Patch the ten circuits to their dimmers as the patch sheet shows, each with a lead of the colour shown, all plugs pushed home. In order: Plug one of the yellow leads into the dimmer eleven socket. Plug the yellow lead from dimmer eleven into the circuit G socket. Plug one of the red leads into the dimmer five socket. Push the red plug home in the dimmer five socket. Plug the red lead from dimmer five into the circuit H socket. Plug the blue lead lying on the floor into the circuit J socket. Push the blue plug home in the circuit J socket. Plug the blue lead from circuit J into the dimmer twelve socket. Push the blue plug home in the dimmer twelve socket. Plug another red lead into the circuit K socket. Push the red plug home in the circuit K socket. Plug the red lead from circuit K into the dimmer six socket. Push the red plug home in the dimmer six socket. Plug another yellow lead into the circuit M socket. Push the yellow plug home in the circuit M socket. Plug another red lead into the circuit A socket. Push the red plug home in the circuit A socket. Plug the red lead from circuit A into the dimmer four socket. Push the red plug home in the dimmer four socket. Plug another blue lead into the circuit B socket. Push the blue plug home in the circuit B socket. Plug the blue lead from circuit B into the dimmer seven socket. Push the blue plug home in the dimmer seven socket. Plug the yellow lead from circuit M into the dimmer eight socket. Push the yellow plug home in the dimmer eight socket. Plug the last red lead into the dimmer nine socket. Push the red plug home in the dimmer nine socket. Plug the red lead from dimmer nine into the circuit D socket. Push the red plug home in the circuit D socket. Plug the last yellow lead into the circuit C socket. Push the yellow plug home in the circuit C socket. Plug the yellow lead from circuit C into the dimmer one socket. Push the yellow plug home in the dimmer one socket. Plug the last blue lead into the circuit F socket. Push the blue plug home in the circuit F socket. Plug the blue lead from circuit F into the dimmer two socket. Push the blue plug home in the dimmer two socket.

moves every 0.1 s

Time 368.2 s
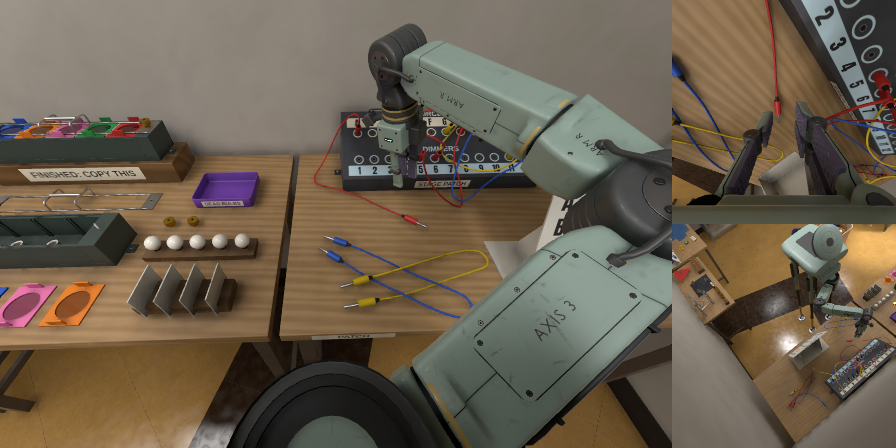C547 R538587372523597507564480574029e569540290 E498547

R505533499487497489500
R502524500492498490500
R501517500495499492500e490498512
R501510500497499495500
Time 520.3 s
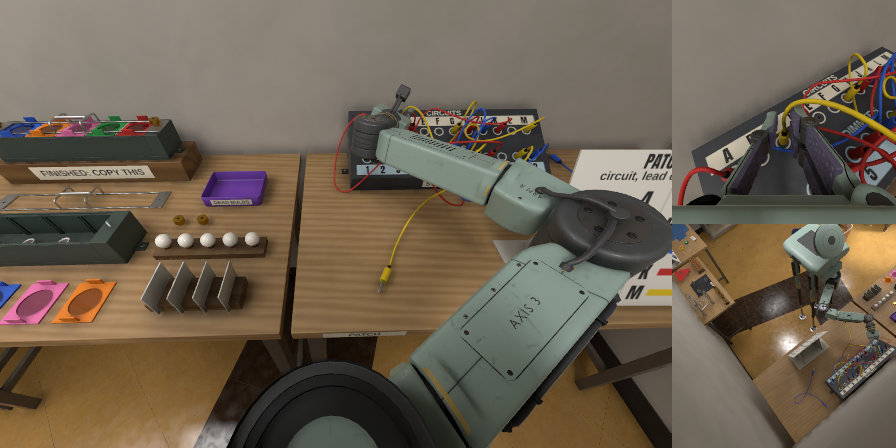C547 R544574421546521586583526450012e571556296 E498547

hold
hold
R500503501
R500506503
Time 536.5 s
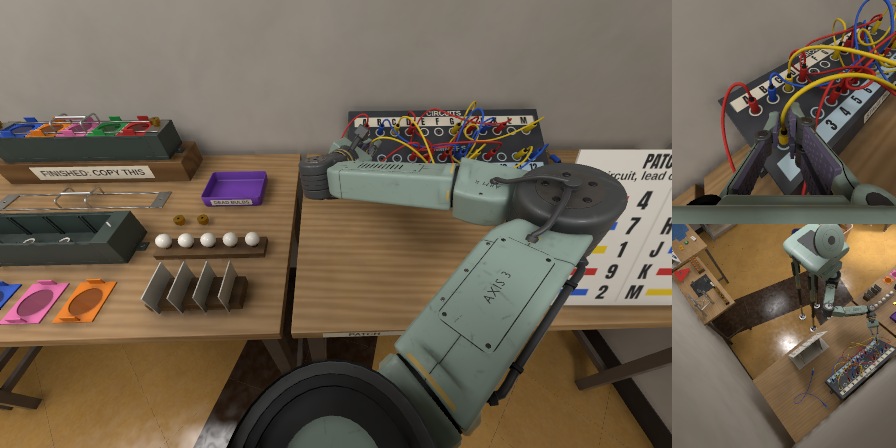C547 R523587403552521583576533444010e564553305 E498547

R501519509
R501518510
R500516508e498504504
hold
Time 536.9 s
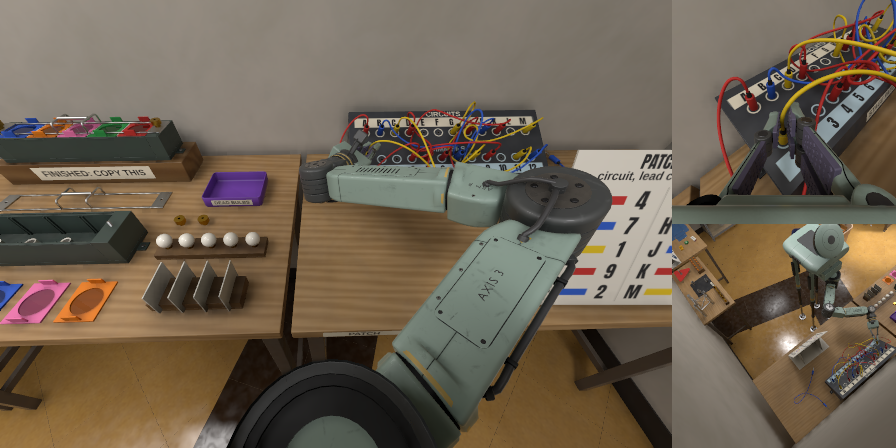C547 R523590405553520583576533444009e563555307 E498547

R500516508
hold
hold
R500510505
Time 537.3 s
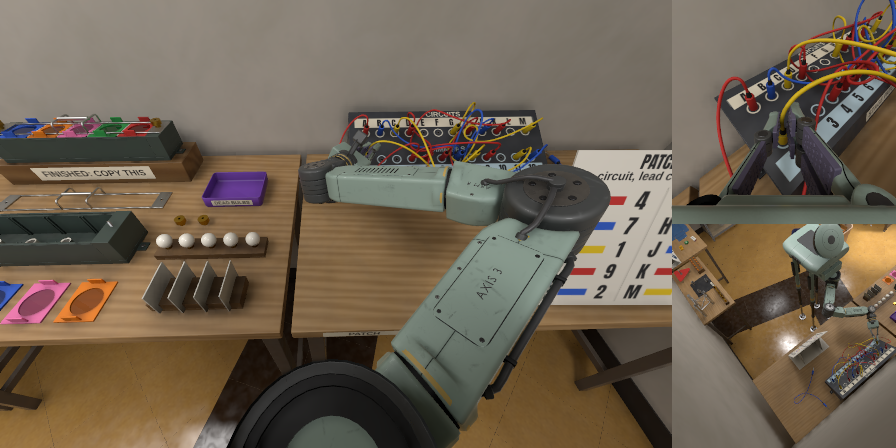C547 R523590405553520582576533443009e563555308 E498547

R500505502
R500503501
R500501500499499501519
hold
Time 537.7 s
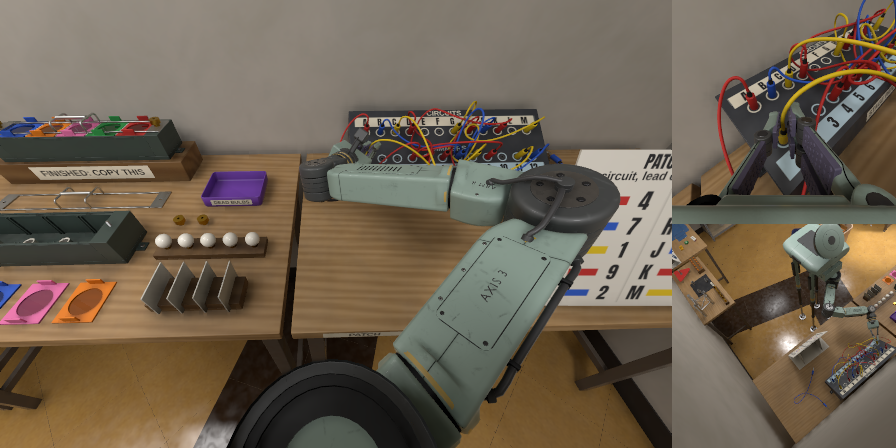C547 R523589404552521583576533444012e564553305 E498547

hold
hold
hold
hold
R500500499
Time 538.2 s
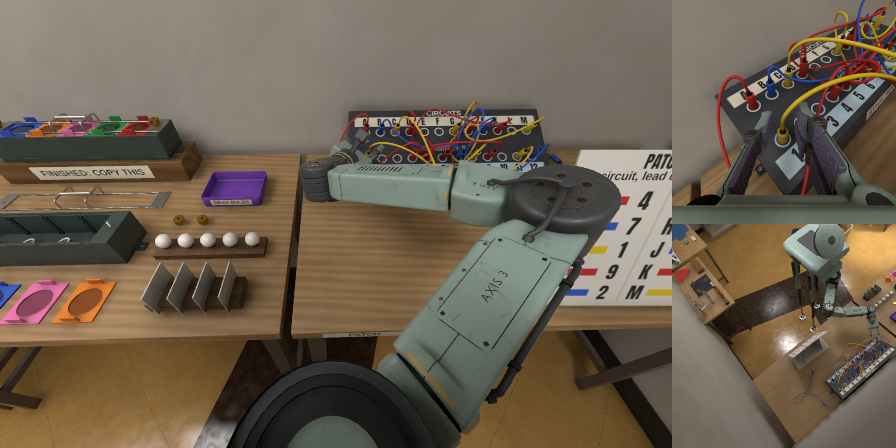C547 R523590404552522583576533444029e564554305 E498547

R498499496
R494497491
R490495481
R487492473499499501500
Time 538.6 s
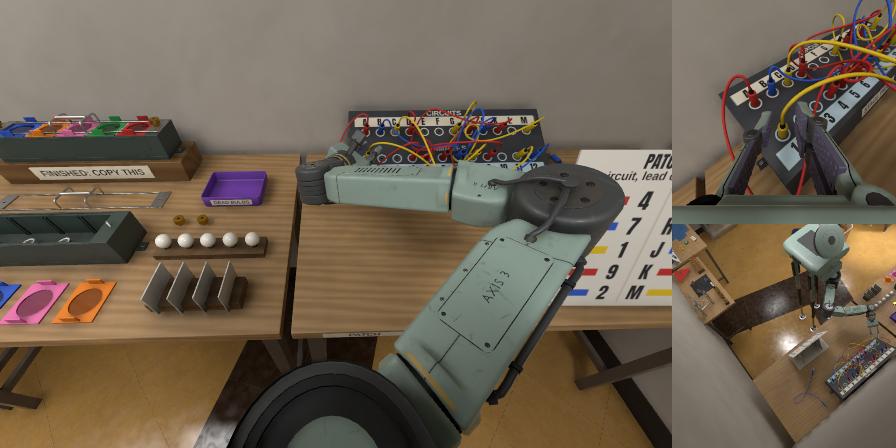C547 R520588399552522583576533444029e564553304 E498547

R490487470495497505500e509489484
R495482471490495510500e516487472
R498480475486494514500
R498478479483494515500
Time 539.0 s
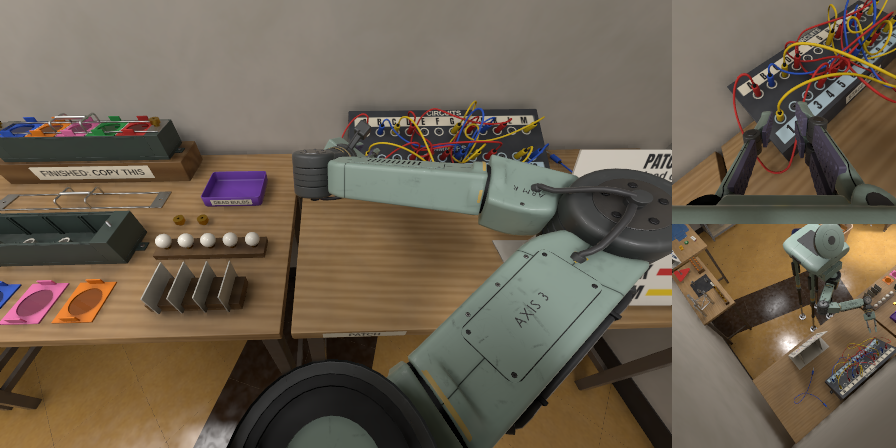C547 R517581387542539582575536445029e570548294 E498547

R497470479482497512500
R496460476482501509500
R493454475484506505500
R492451477486508503500
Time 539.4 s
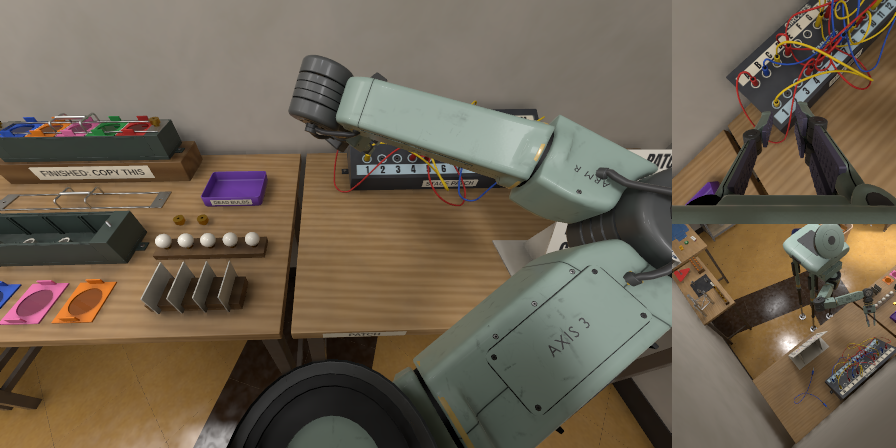C547 R515565377536564568569531435029e570540289 E498547

R493450482489507503500
R495452486491505503500
R498460491494503502500
R499469496497502502500
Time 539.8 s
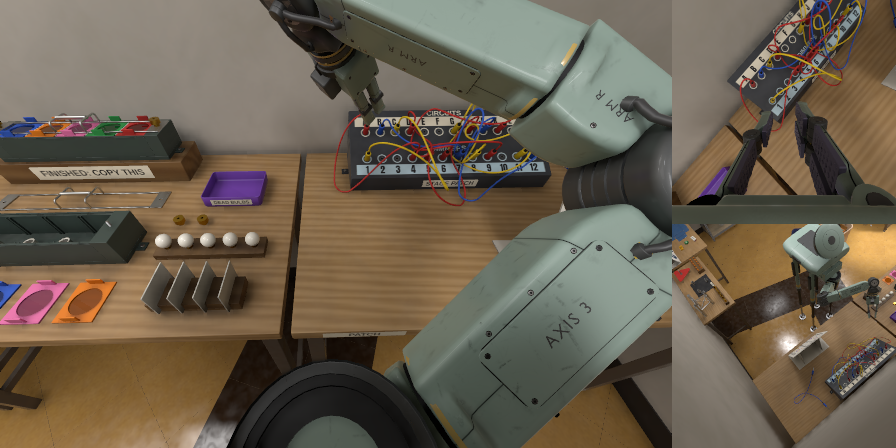C547 R513545371537574556563525426029e562529290 E498547

R501477498499501501500
R501485499
R501492500
R501497501
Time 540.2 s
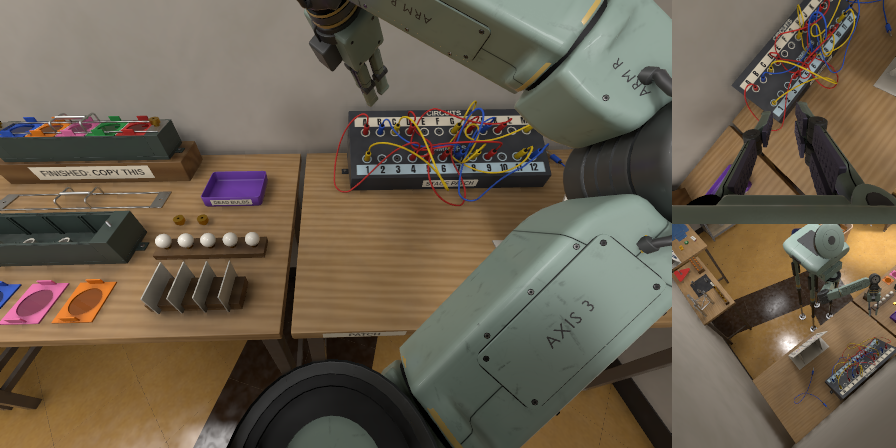C547 R513538370537575555562524425029e560526290 E498547

hold
R500500500
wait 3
B500498500
B500495500
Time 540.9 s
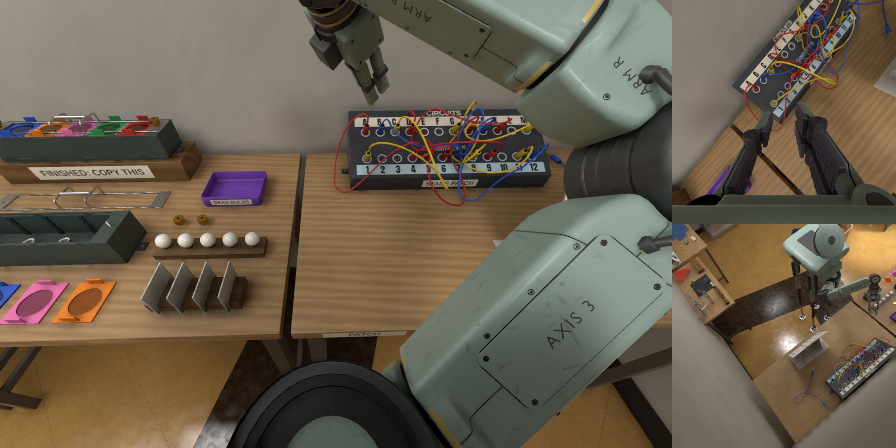C547 R513537370537575555562524425029e560526289 E498547

B501492500
B501490500
B501488500
B501486500
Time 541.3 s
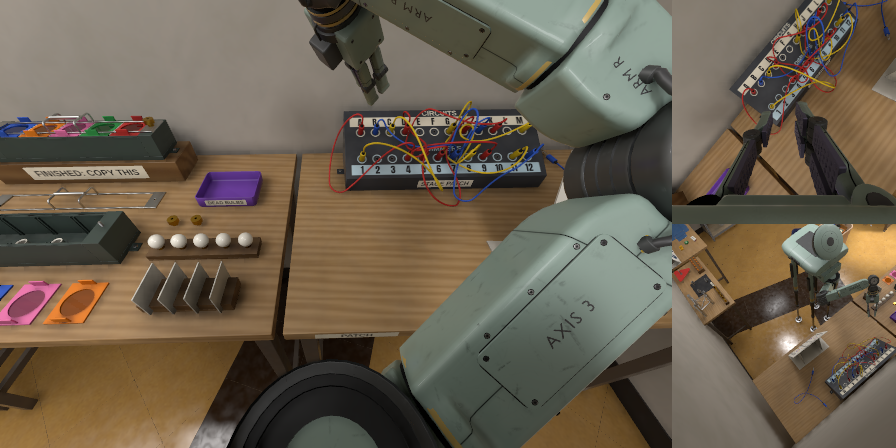C547 R513537370537575555562524425029e561526289 E498547

B501483500
B501480500
B501478499
B501476499
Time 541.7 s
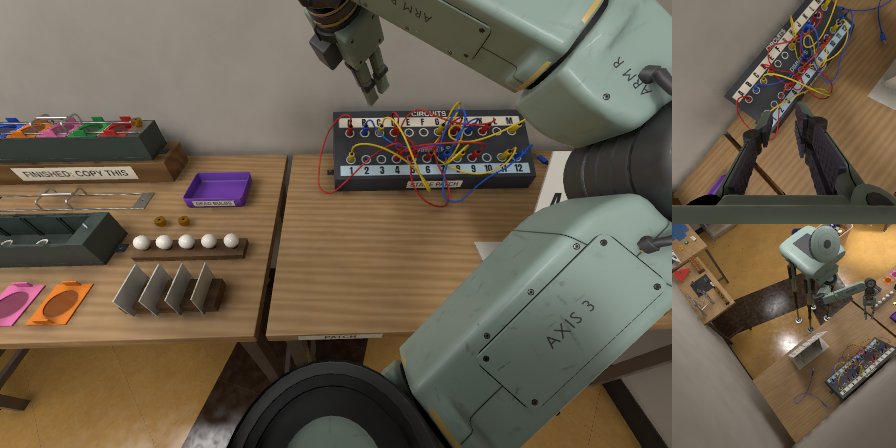C547 R513537370537575555562524425029e560526290 E498547

B501474500
B502472500
B502470500
B502468500
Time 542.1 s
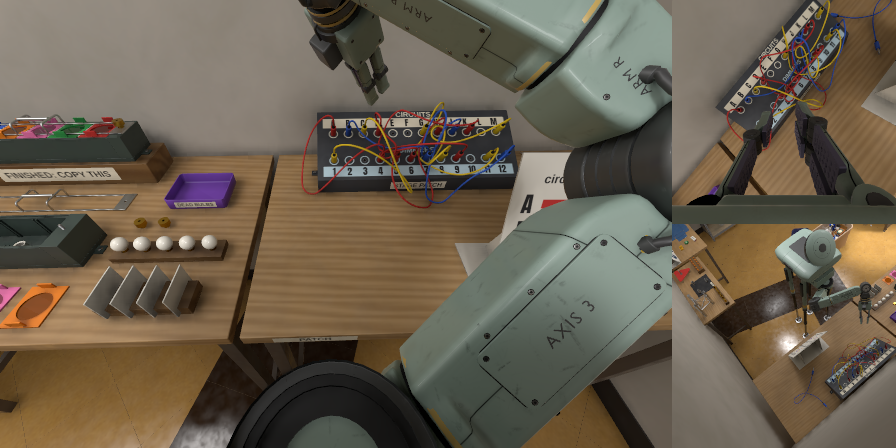C547 R513537370537575555562524425029e560526289 E498547

B502467499
B502465499
B502464500
B502461500
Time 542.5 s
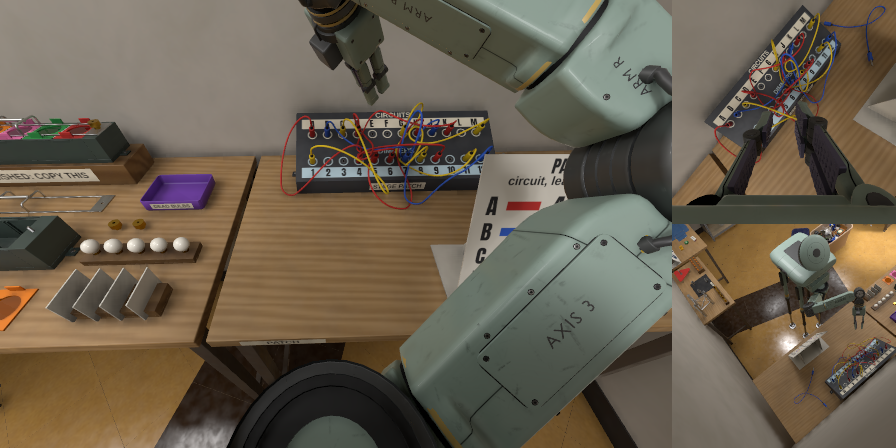C547 R513537370537575555562524425029e562526290 E498547

B503460499
B503459499
B502459500
B502457500
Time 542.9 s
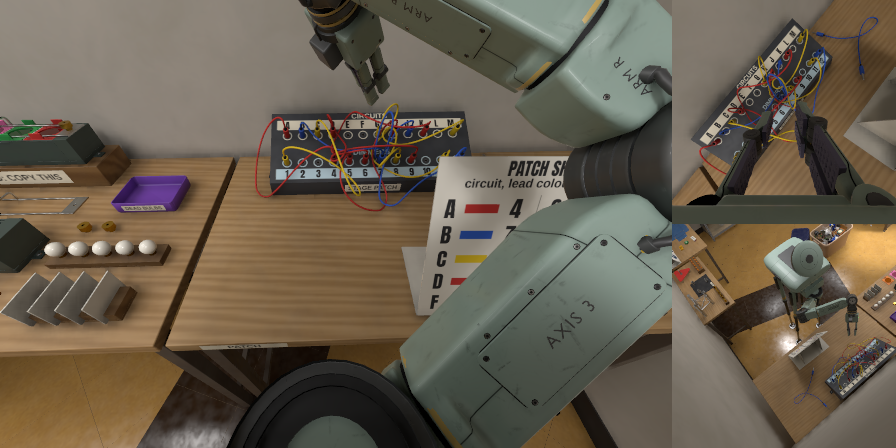C547 R513537370537575555562524425029e560526289 E498547

B503456499
B503456499
B503456500
B502456500
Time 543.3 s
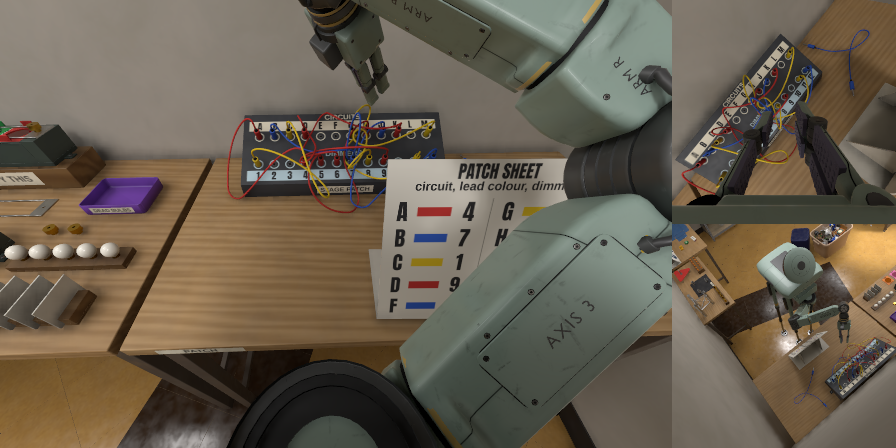C547 R513537370537575555562524425029e560526289 E498547

B502455499
B503455499
B503455500
B503455500
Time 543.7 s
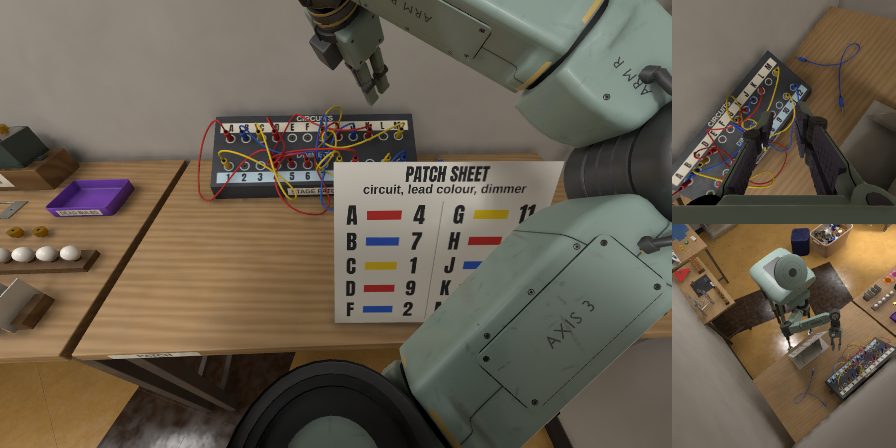C547 R513537370537575555562524425029e562526290 E498547

B503456499
B503456499
B502456500
B502456500
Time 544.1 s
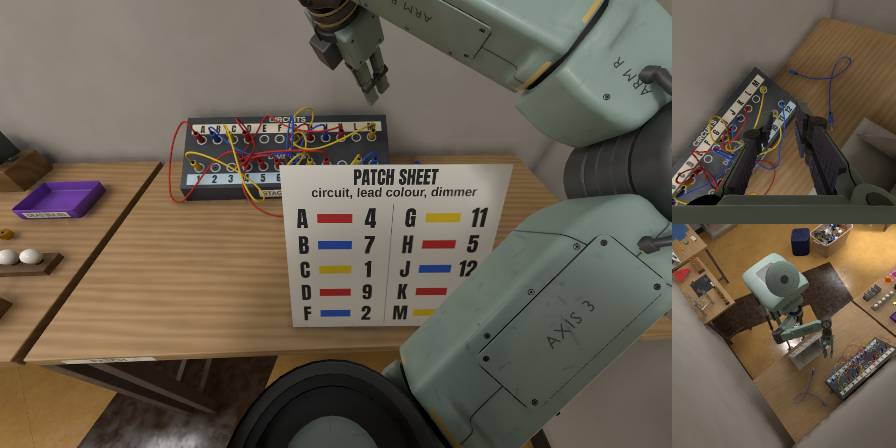C547 R513537370537575555562524425029e562526290 E498547

B502457499
B503460499
B503460500
B502461500
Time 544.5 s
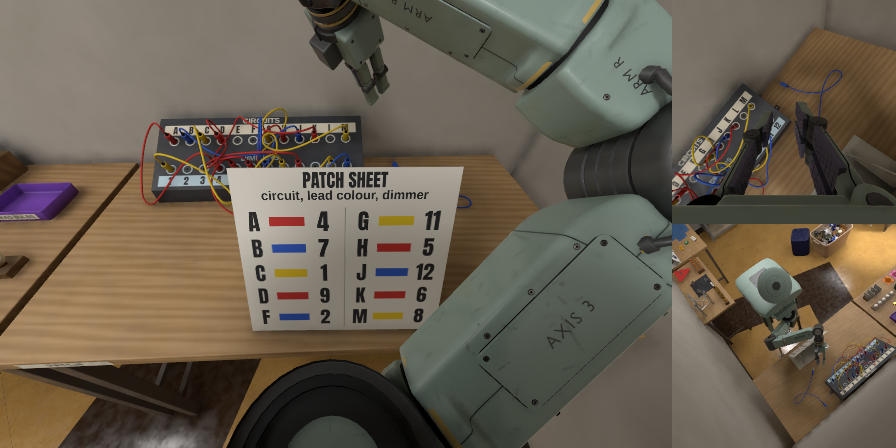C547 R513537370537575555562524425029e560526289 E498547

B502462499
B502464499
B502465500
B502468500
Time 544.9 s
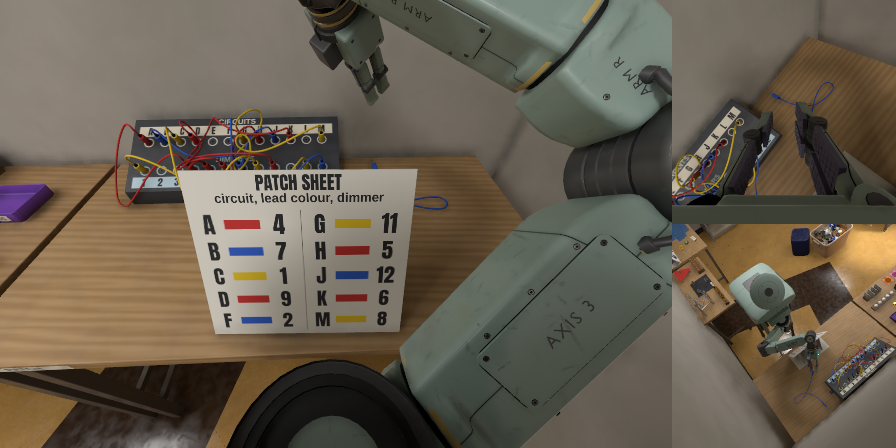C547 R513537370537575555562525425029e560526289 E498547

B502469500
B502472500
B502473500
B501475499
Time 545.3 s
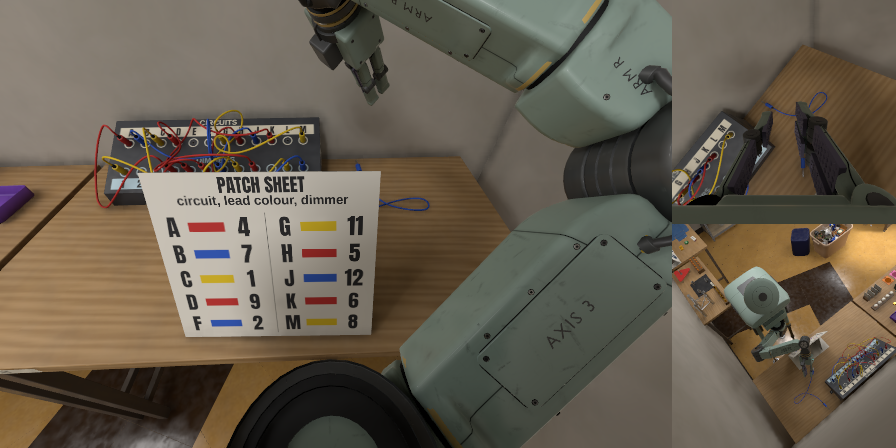C547 R513537370537575555562524425029e560526289 E498547

B501477499
B501480500
B501482500
B501484500
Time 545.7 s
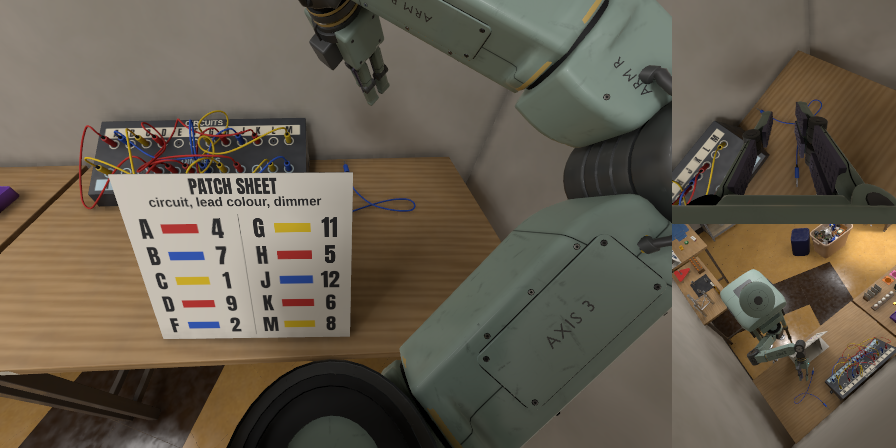C547 R513537370537575555562524425029e561526289 E498547

B501487500
B501489500
B501491500
B500494500
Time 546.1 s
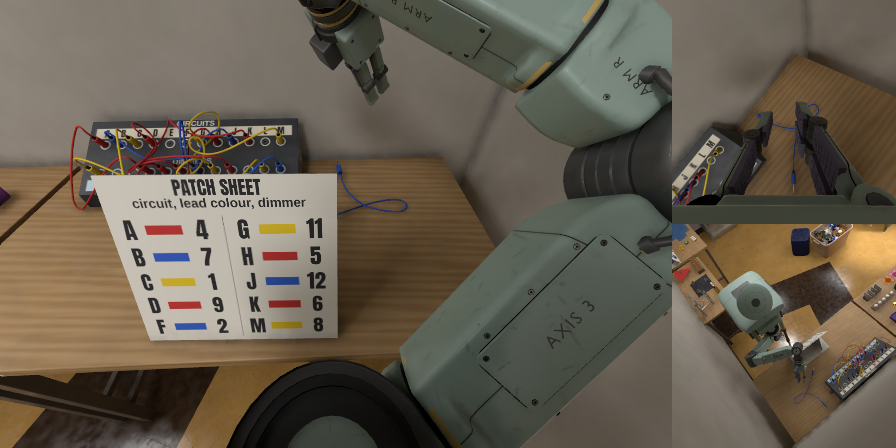C547 R513537370537575555562524425029e560526289 E498547

B500497500
hold
hold
hold
hold
